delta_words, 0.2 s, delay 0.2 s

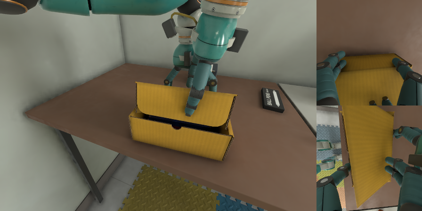R 75 143 258, -9 98 16, 29 -13 95, 77, tips 0 -49 145, 12 45 147, -12 45 147. L 92 202 353, 9 100 -3, 93 -10 -37, 110, tips 0 64 145, 12 -63 147, -12 -63 146. Base. Head 16 34. Camera 1049, 0 56 83, 100 0 0

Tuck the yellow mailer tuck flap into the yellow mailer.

R left 2 down 17 near 10 tipaway 1 close 23t500513500i500493500m500493500 L near 1 tipaway 0 open 1t500501500i500500500m500499500 E500500
